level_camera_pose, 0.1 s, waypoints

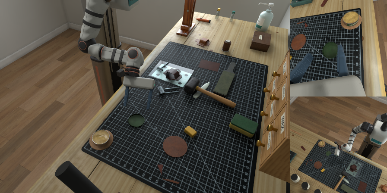R -79 618 571, -15 62 -77, -98 -1 19, 86. Camera 691, 0 71 70, 100 0 0
R480655393485562423402499519086

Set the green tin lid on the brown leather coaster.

R481655393485562423402499519086
